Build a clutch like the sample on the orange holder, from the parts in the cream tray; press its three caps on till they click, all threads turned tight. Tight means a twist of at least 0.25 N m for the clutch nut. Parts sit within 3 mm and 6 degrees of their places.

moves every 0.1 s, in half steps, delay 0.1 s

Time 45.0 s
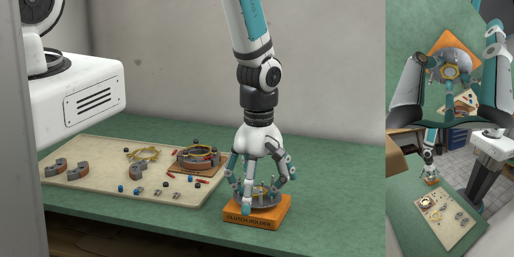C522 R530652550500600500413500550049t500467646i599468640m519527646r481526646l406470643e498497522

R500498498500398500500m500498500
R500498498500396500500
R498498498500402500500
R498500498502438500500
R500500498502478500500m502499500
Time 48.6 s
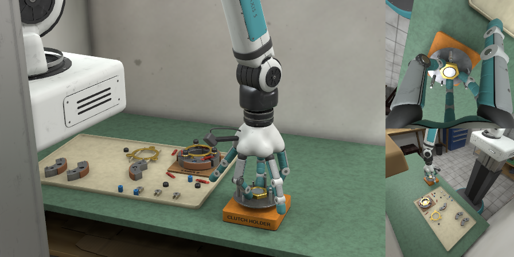C522 R530652550500600500580500560037t500474646i600468640m516522646r485521646l411471645e498497522

R498498498500604500500
R498498498500604500500t500506498m495494497
R498498500500602500500
R498498500500602500500
R498498500500602500500
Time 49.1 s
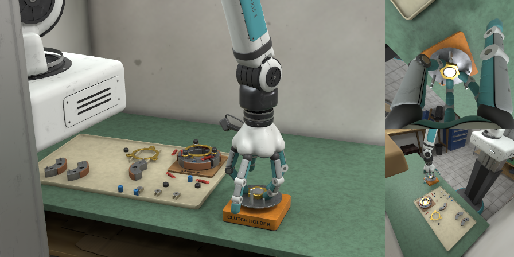C522 R530652550500600500594500467037t500474646i600468640m516522646r485521646l411471645e498497522

R498498500502602500500
R498498500502602500500
R500496500500602500500
R500498500500604500500
R500498500500604500500
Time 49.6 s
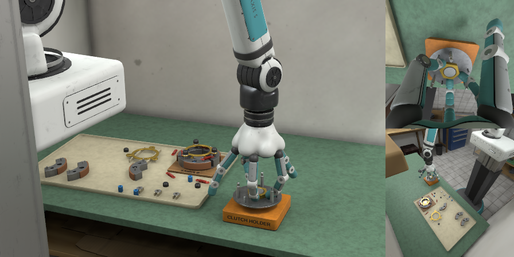C522 R530652550500600500525500403037t500474646i600468640m516522646r485521646l411471645e498497522

R500496498500602500500
R500498500500602500500m493495497r503494497
R500498500500580498500
R500496498500538498500
Rt500504498m495495497r503495498
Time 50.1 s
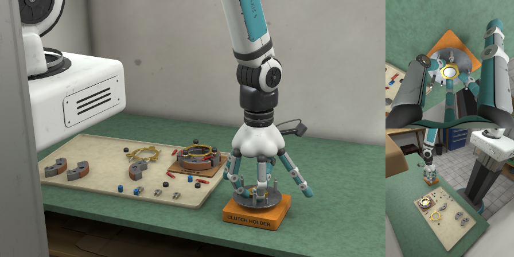C522 R530652550500600500444500417037t500474646i600468640m515523646r485521646l411471645e498497522

Rm496496498r502496498
Rm496495498r503496498
Rt500503499m498497499r502498499
R500498500t500501500m500499500r501500500
Rt500499500m500501500r500501500
Rm500501500
Rt500499500m501501500r499500500
R498498498t500498500r499501500
Rt500496500m503503499r497503499
hold
Rt500496500r498502500
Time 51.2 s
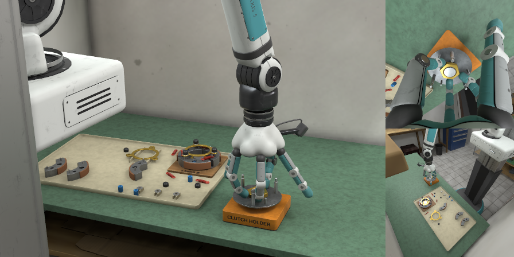C522 R530652550500600500444500417042t500471646i600468640m516525646r483523646l411471645e498496522

hold
R500498498500476500500
R500498500500436500500t500497501
R500500500500408500500i502499499r500501500l497499499
R498500498500398500500t500500501i502499498m500499501l496499498
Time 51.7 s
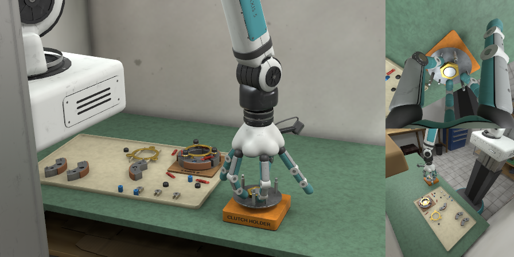C522 R530652550500600500464500407049t500468646i600468640m517528646r481525646l411471645e498496522

R500498498500398500500t500501500m502498501
R500498498500398500500
R500498498500398500500m504499501
R500500498500398502500
R500500500500398502500m504500501
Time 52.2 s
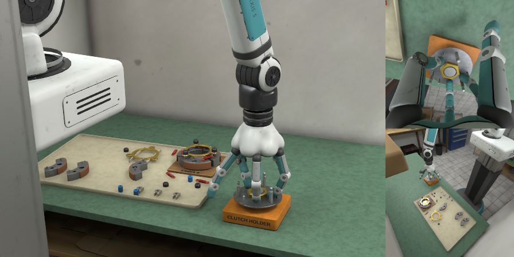C522 R530652550500600500557500418047t500468646i597468642m516527646r481526646l407470643e498496522

R500500500502398500500m504500501
R500498498502398500500
R498498498500398500500m504500500
R498498500500396500500
R498500500500396500500
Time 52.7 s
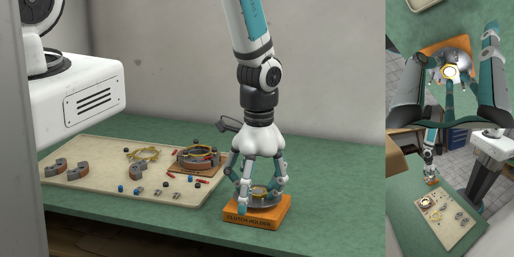C522 R530652550500600500600500501048t500468646i597468642m517527647r481526646l407470643e498496522

R500500498500398500500
R498498498500398500500
R498498500500398500500
R498498500500398500500
R498500498500398500500m502501501
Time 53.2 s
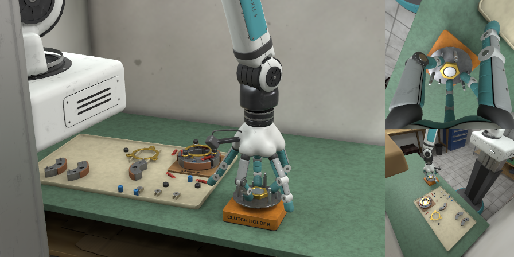C522 R530652550500600500555500584049t500468646i597468642m519527646r481526646l407470643e498496522

R498500498500398500500
R496498497500398500500
R496498497500398500500
R498498498500398500500m502499500
R498498498500396500500
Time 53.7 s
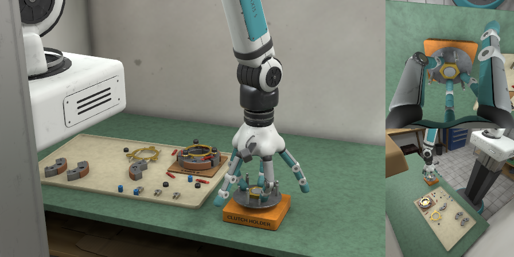C522 R530652550500600500461500592049t500468646i597468642m518528647r481526646l407470643e498496522

R498500498500396500500
R498500498500398500500
R500498498500398500500
R500498498500398498500
R500498498502398498500m501499500
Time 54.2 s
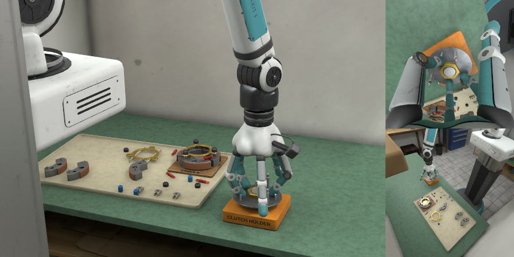C522 R530652550499600500402500518049t500468646i597468642m518528646r481526646l407470643e498497522

R498498498500408500500
R500498498500446500500
hold
Rm501499500
R500498498500500500500
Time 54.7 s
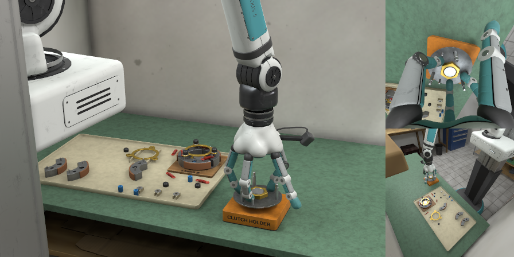C522 R530652550500600500410500457049t500468646i597468642m518527646r481526646l407470643e498497522

Ri516495487m501497500r501499500l480494486
Rt500504500m499496500r503497500
R498500498m498496500
Rm498496500r503496500
Rt500504500m498496500r503496500
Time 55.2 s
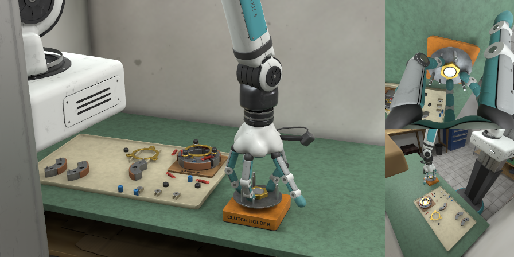C522 R530652550500600500410500457043t500471646i609464633m517525646r483524646l389464631e498497522

Rt500499500m501500500r499500500
Rt500502499i501500499m499498499r501498499l501500500
Rt500506497i498501501m497496497r503496497l504501503
R500498498500510500500t500508497i495502504m496495497r504494497l506502505
R500498498500548500500i494502505l506502505
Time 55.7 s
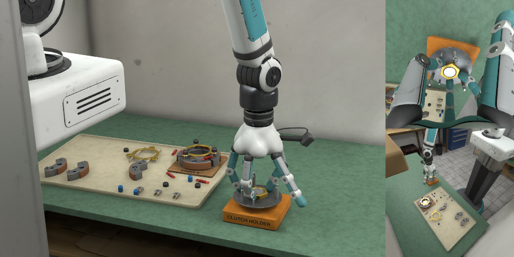C522 R530652550500600500409500458038t500473646i608465634m516521645r484522646l390464631e498497522

R498498498500584500500i495501504l506502505
R498496498500600500500l506502505
R500496500500602500500i499500501m496497498r503493497l506502504
R500498500500602500500i499501501l506502504
R500498500500602500500m495498498l507502504
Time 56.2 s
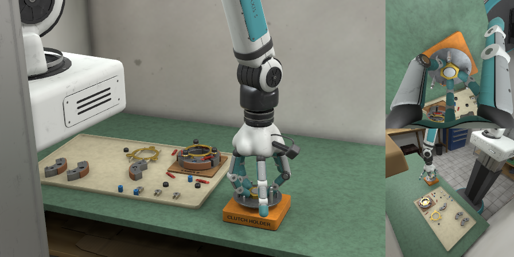C522 R530652550500600500407500538037t500474646i601467639m516520645r485523646l399467638e498497522

R500498500500602500500m495498499l507502504
R500498500500602500500l507502504
R500498498500602500500l507502503
R500498498498604500500
R500498498498604500500
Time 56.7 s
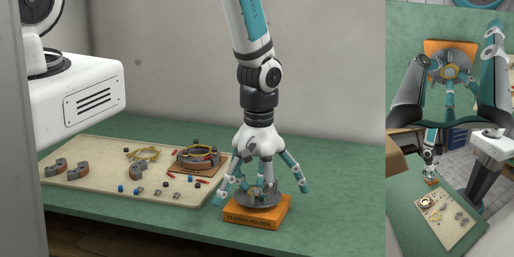C522 R530652550500600500479500598036t500474646i600468640m516520646r485522646l409470644e498497522

R500498498500602500500
R500498498500602500500
R500498498500602500500t500506497m494498498r502492497l500500501
R498498498500602500500
R498496498500602500500
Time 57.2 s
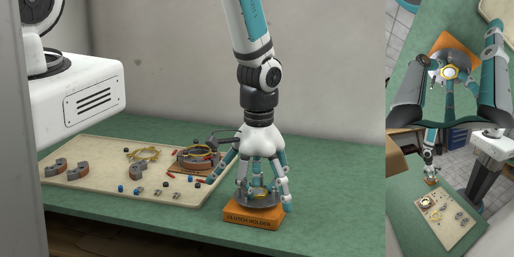C522 R530652550500600500570500572036t500474646i600468640m515520645r484522646l410471645e498497522

R500496498500602500500
R501498496500604500500
R499498496500604500500
R499498496500602500500
R499498496500602500500
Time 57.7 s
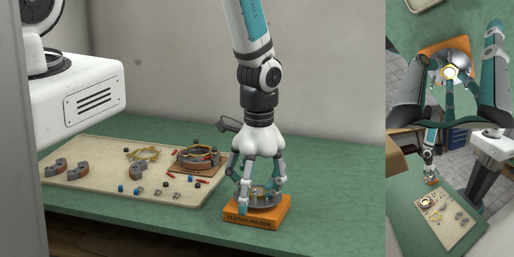C522 R530652550500600500598500482036t500474645i600468640m515520645r484522646l411471645e498497522

R498496498500602500500
R496496497500602500500
R496498497500602500500
R496498497500602500500
R496496497500604500500
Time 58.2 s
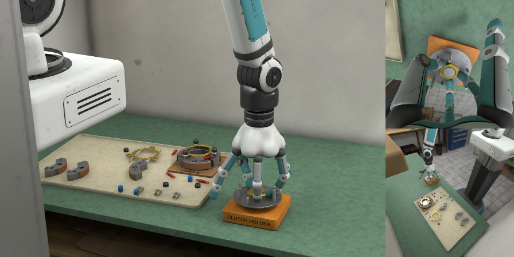C522 R530652550500600500540500408036t500474645i600468640m515520645r484522646l411471645e498497522

R496496497500604500500
R498498500500602500500
R498498500500600500500
R496496499500572500500
R498496500500530500500
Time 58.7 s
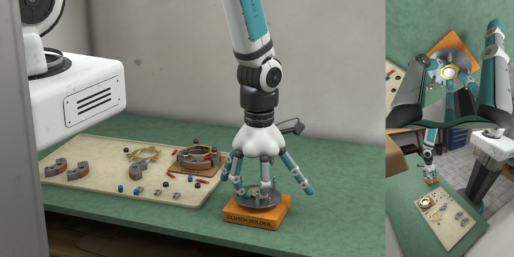C522 R530652550500600500449500414036t500474645i600468640m515520645r484522646l411471645e498497522

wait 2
Rt500504499m497499499r502495498
Rt500501500m499500500r501499500
Rt500499500m500501500r500501500
Rm500501500r499500500
R498498500t500499499m500501499r499500499
Rt500499500m500501500r499501500
Rt500496500m502503500r498503500
Rt500495500m502503500
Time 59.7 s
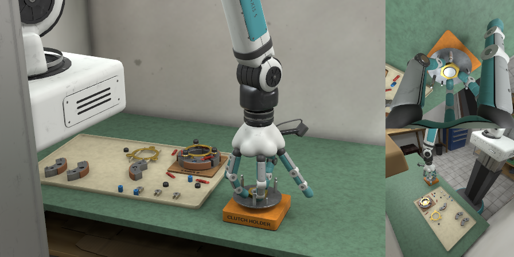C522 R530652550500600500444500417040t500472645i600468640m516522646r483524646l411471645e498497522

Rm502503500
Rt500495501
R500498500500488500500
R500498500500450500500
R500500498500414500500m499500500
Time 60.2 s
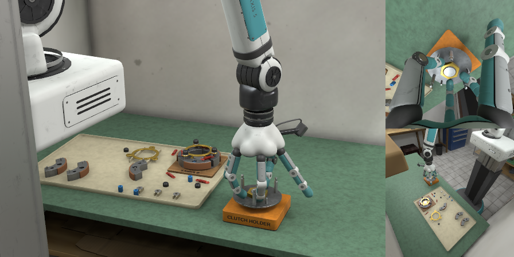C522 R530652550500600500447500415046t500470645i600468640m518525646r481526647l411471645e498496522

R498500498500402500500t500500501i501500499l498500499
R498498498500400500500t500502500m502499500
R500498498500398500500
R502500498502398502500
R502500500502400502500t500501500m505499501
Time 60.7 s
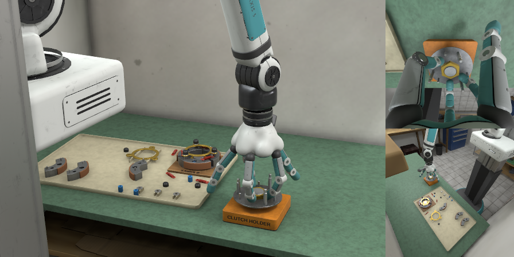C522 R530652550500600500533499406046t500468646i598469642m515525645r481526647l409471644e498496522

R500500498500400500500
R500500500500400500500m506500502
R500500500502400500500m505501502
R500500500502398500500m507500502
R500500500500398500500m509500502
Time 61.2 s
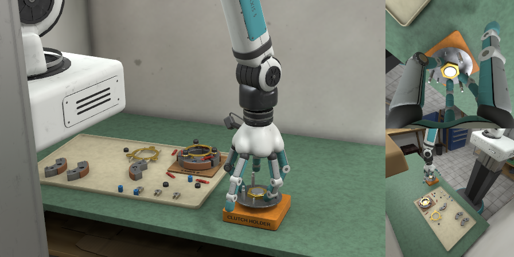C522 R530652550500600500596500473045t500469646i597469642m514524645r481526647l409471644e498496522

R500500502500400502500
R500500502500400502500m510500502
R498500500500398500500
R496500499500398500500m511501502
R494502499500398500500m511502502
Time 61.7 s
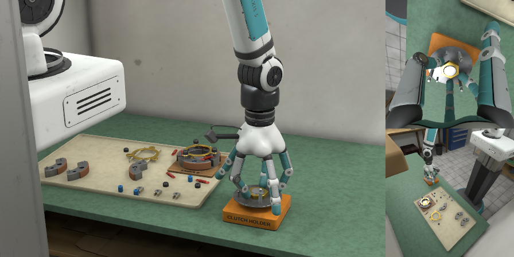C522 R531651550500600500577499564045t500469646i597469642m515524645r481526647l409471644e498496522

R498500500500400500500i505498496m503503501l495498497
R498498498500400500500t500499501i508497494m496502500r500501500l490496494
R498498500500398500500t500499500
R498498500500398500500t500499500i508497494m496500499
R498498498500400500500i505498496r501502500
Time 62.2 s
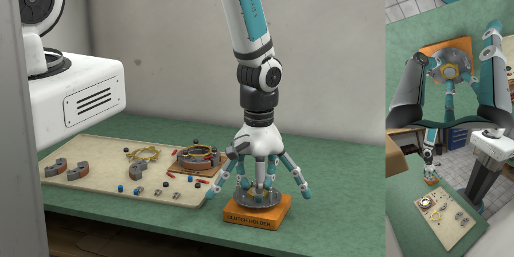C522 R530652550500600500491500600049t500468646i600468640m521526647r480526646l401468640e498496522

R498500498500400500500i505498496r502502500
R498498498500400500500m499500500
R498498498500400500500r502502500
R498498498500400500500
R498498500500404500500
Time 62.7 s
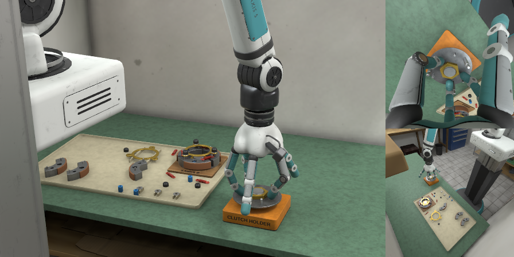C522 R530652550500600500413500550049t500468646i605466636m519526646r480526646l399467639e498497522

R498498500500438500500
R498498498500478500500
hold
hold
Ri507498493r501500500l488496490
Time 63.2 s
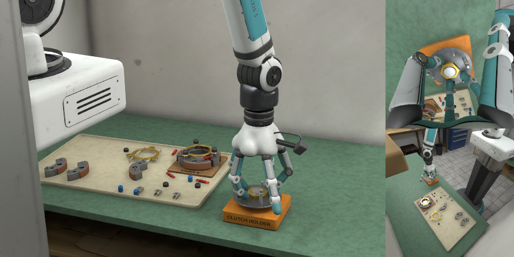C522 R530652550500600499400500505049t500468646i606466636m519526646r481527646l399467639e498497522

Rt500503500m498497500r503497500
Rl490497492
Rt500503500m498497500r503496500
Rt500503500m498497500r503496500
Rt500499500m498497500r503496500
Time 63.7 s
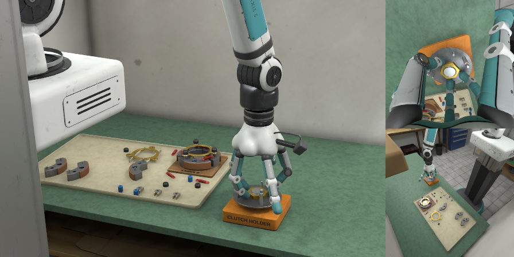C522 R530652550500600499400500505043t500470646i608465634m517524646r483524647l387463629e498497522

Rt500501500m500499500r501499500
Rt500504498i503499497m499498498r502498498l502501502
Rt500508497i499500500m497496497r504495497l506502505
Rt500508497i496501503r504495497l506502505
R500500498502504498500i495501504m497496498l506502505
R498498498500536498500i497501502r504495497l506502505
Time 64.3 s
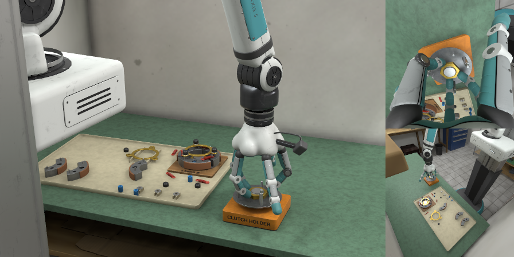C522 R530652550500600499400500505037t500472646i604466637m515521645r484521646l392465633e498497522

R498498500500576500500i499501501l506502505
R500498500500596500500i499501501m496497499r503493497l506502504
R500498498500598500500i497501502m496498499l506502504
R500500500500598500500i498500501l506502504
R500500500500600500500m496498499r502492497l507502504
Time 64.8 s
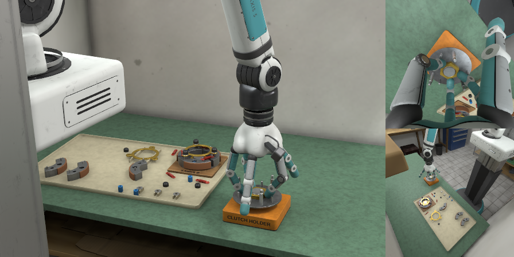C522 R530652550500600500425500566035t500474645i600468640m515519645r486522646l400468639e498496522

R500500498500600500500i499500501
R500500498500598500500i497501502m495499499
R500500498500598500500i497501501l504501502
R500500498500598500500i500501500l504501502
R500498498500600500500i499500500
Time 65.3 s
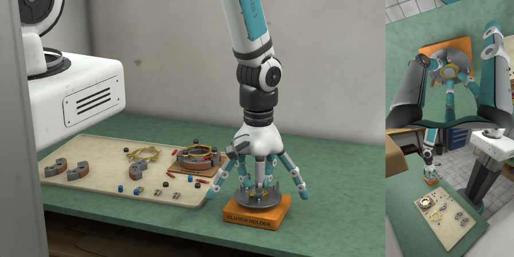C522 R530652550500600500510500600035t500474645i596468642m515519645r485522646l407470643e498497522

R501498496500600500500i496501502l502501501
R501500496500598500500i496501502
R501500496500598500500i496501502r502492498
R499500496498600500500
R499500496498596500500i497501501m495499499r502492497
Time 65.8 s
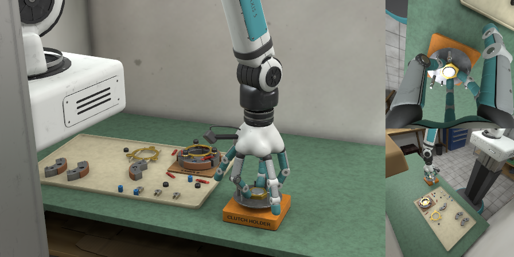C522 R530652550500600500586500551035t500474645i593470643m515519645r485522646l410471645e498497522

R499500496500560500500
R499500496500522500500i498501501
hold
hold
R497500495500532500500
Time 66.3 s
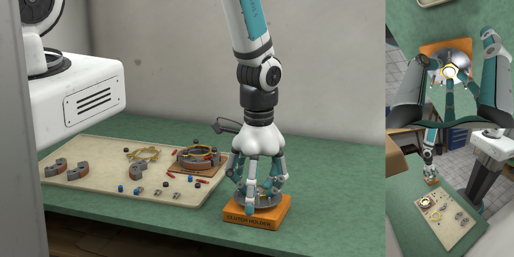C522 R530652550500600500600500506035t500473645i590471645m514520645r485521646l410471645e498497522

R497500495500564500500
R499500496500576500500
R497500495500578500500
R497500495500564500500
R497500495500548502500
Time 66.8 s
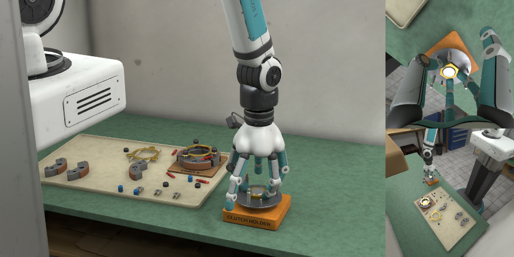C522 R530652550501600500589499454035t500474645i589471645m514520645r485521646l410471645e498496522

R496500497500528502500
R496500497500514500500
hold
hold
hold
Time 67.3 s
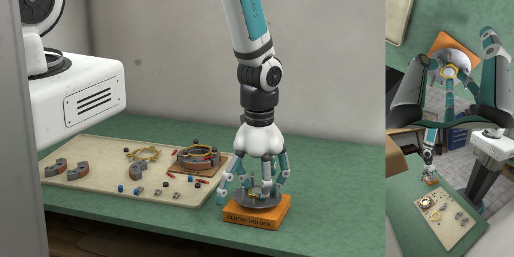C522 R530652550500600500574500433035t500474645i589471645m514520645r485521646l410471645e498497522

R496500497500502500500
hold
R496500497500502500500
hold
hold
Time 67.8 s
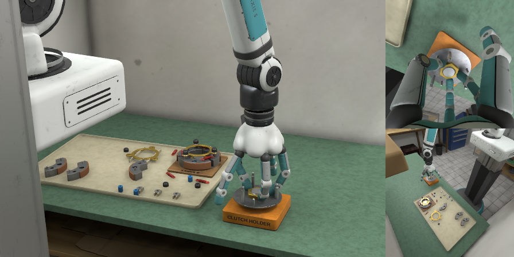C522 R531652550501600500573500431035t500474645i589471645m514520645r484521646l410471645e498497522

R496498497
R496496497500494502500
R496498497500466502500
R496498497500438500500m496499498r503491496
R496498497500424500500t500503499i501500499m499500499r503494497l499500499
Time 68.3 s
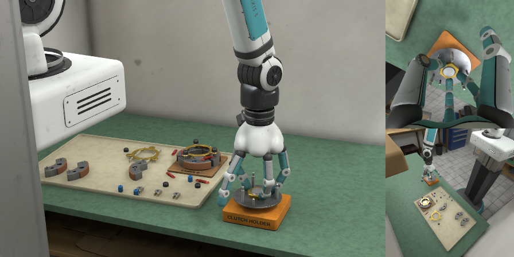C522 R530651550500600500584500445035t500474645i589471645m512521645r484520646l410471645e498496522

R496500497500424500500i505499497r503495498l496499498
R496502497500436500500t500502500i507498496m501499501l493498496
R498502498500450500500i507498496m502497500r503499500l493498496
R498502498500470500500
R498502498500486500500t500502499i504499498m500498499r503498499l496499498
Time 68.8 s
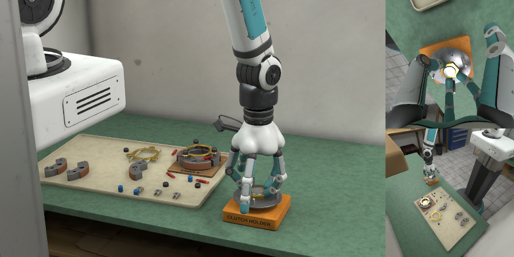C522 R530651550500600500600500499033t500475645i596469641m513520645r484519646l404469641e498496522

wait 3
Rt500501500m499500500r501499500
Rt500500501m500500501r500500501
Rt500499500m501500500r500501500
Rm501501500r500501500
Rt500499500r499501500
Rt500498500m501502500r499502500
Rt500497500m502502500r499502500
Rr499502500
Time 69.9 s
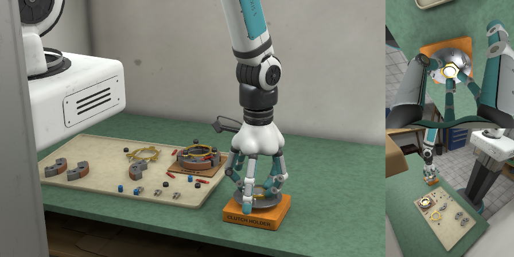C522 R530651550500600500600500503037t500473645i599468640m514521645r483521646l401468640e498496522

R500494498m501501500
R500484498
R498484498i504499498m501501500r499501500l496499497
R498492498t500499501i508497494m502502501r499501500l492497494
Ri510496492r499502500l490496492
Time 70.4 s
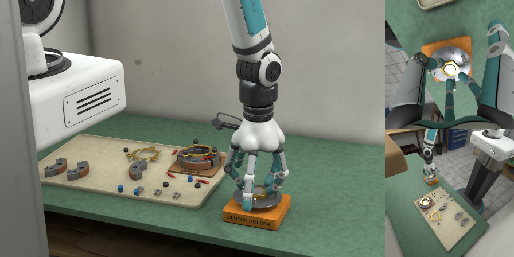C522 R530649550500600500600500503041t500471645i602468638m516523645r482523646l399468639e497494521

Rt500498501i508497493l491497493
Rt500499501i506498495m501501501l494498495
Rt500502501i504499496m499498501r502498501l496499496
R500498498500504500500t500504500m498496500
R500498498500506500500t500505500r503497500
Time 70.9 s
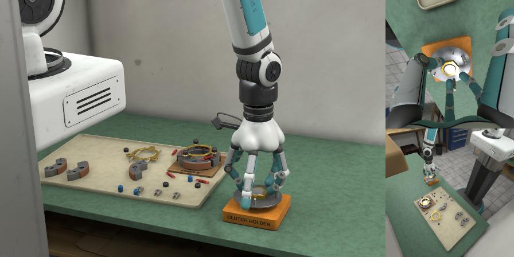C522 R530649550500600500600500502043t500471647i611464630m517524647r482524647l389464630e497494521

R498498498500506500500t500505500m497496500r504495500
R498502498t500505498i500500501m497496498r503495498l500500501
R500510500t500501500i501500500m500499500r501499500l499500500
R500512500t500501499m499499499r501498499
R498506498t500507497i497501503m496495497r504494497l503501503
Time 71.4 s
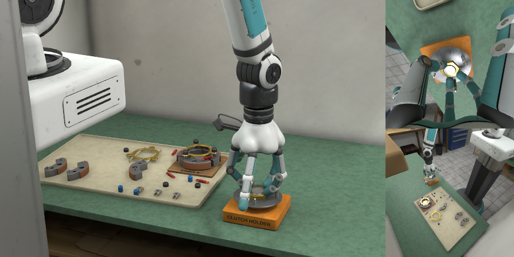C522 R530651550500600500600500499031t500477645i613464629m514519646r486519646l387463629e497495522

Rt500504499i495501505m498497499r503497499l505501504
Rl505501504
Rt500504499i496501504m498498500r503496499l504501503
Rt500505498m498497499r503496498l505502504
Rm498496498r504495497l506502504
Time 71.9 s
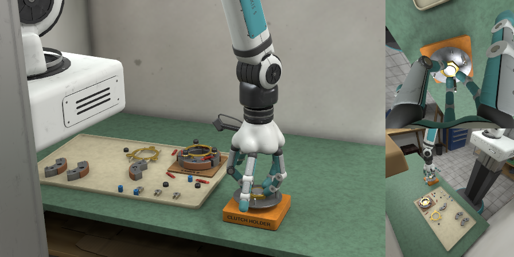C522 R530650550500600500600500499028t500478645i608465633m512517645r486519646l393465634e497496522

R498508498t500506497m497496498
R498512498t500507497m497495498r505494497l503501502
R498514498500516500500t500508496i501500499m496495497r505493496
R498514498500544500500t500509496m496494497l502500501
R498514498500560500500t500510496i501500499m495493497r506492496l502501502
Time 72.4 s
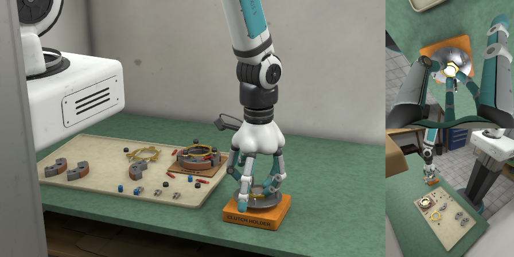C522 R530651550500600500599500490028t500478645i604466637m512517645r486518646l398467638e498496522

R498514498500560500500
R498514498500554500500t500511495i501499499m495492496r507491495l502501502
R498514498500548500500t500512494m494491495r508490494l503501502
R498514498500534500500
Rt500514493i501500499m494490495r509489494
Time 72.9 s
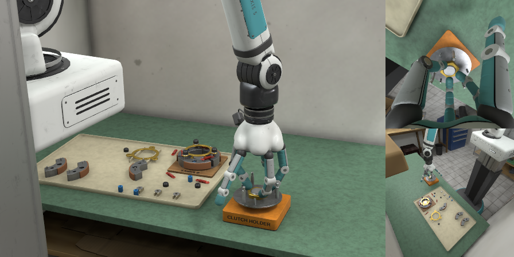C522 R530651550500600500582500443028t500478645i602467638m512517645r486518646l401468640e498496522

R498514498500504500500t500515492m493489494r509488493l502501501
Ri501500499l503501501
Rt500516491m492488493r510487492l503501502
R498506498i502499499l504501502
R498494498t500514493m494490495r509489494l504501502
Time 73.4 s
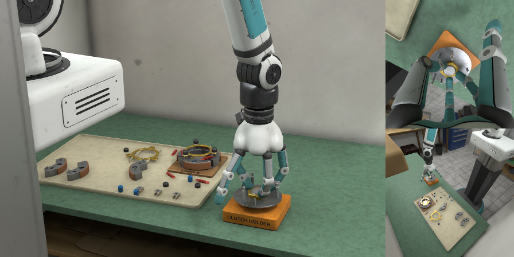C522 R530651550500600500580500440028t500478645i599468641m512517645r486518646l405469642e498496522

R498488498500482500500t500512495i501500499m495492496r507491495l505501502
R498488498500448500500t500510495m496493496r506492495
R498490498500424500500t500508496i498501501m497495497r505494496l503501501
R498496498500418500500t500491504i513496489m505506503r496505503l478493485
R500504500500438500500m505507505l480494488
